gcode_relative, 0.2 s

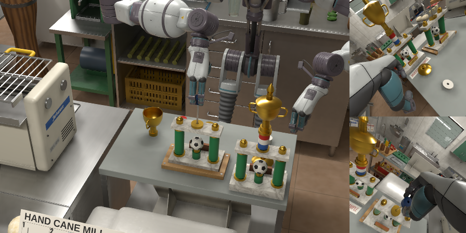R 717 -79 296, 1 -1 -100, 100 1 1, 26, tips 21 33 153, 34 80 155, 9 80 154. L 576 271 135, -1 0 -100, -94 34 1, 28, tips 24 -24 133, 25 -92 135, 9 -54 93. Base. Camera 2157 236 1273, -78 -22 -58, -27 96 0

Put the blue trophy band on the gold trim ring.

T1 G91 G1 X0.5 Y-0.1 Z-1.6 A0.0 B0.0 C0.0 S11.9
T2 G91 G1 X0.0 Y0.0 Z0.0 A0.0 B0.0 C0.0 S28.6
